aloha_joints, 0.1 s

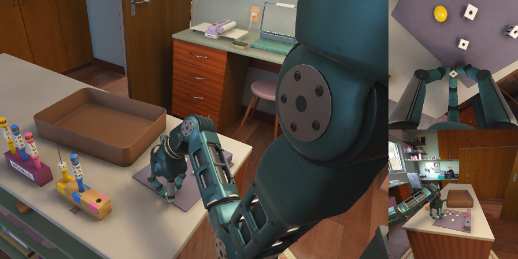R joints 55 8 106 31 -88 133, 344 -275 22, 0 0 -100, -100 3 0, 15, tips 0 -16 153, 14 8 153, -14 8 153. Torso joints 672. Base. Camera 158 244 614, 20 -80 -56, -96 -28 6
[0.955, 0.138, 1.856, 0.540, -1.535, 2.325, 0.10, 0.000, -0.016, 0.153, 0.014, 0.008, 0.153, -0.014, 0.008, 0.153, 0.672, 0.000, 0.000, 0.000]

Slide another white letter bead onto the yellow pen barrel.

[0.955, 0.142, 1.871, 0.540, -1.551, 2.335, 0.00, 0.000, -0.010, 0.150, 0.006, 0.004, 0.149, -0.006, 0.003, 0.149, 0.672, 0.000, 0.000, 0.000]
